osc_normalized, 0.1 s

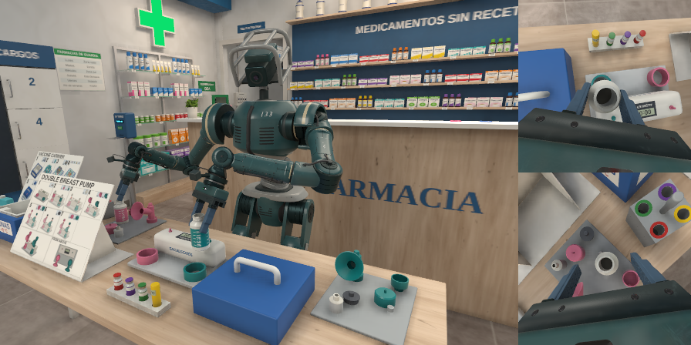R 357 -534 132, 37 -24 -90, -54 -84 0, 90. L 530 55 170, 44 -16 -88, -33 -94 0, 50. Base. Camera 1165 629 522, -84 -49 -23, -50 87 -2

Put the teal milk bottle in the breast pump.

[0.000, 0.000, 0.000, 0.000, 0.000, 0.000, -0.64, 0.041, -0.021, -0.056, 0.000, 0.000, 0.000, 0.26, 0.000, 0.000, 0.000]
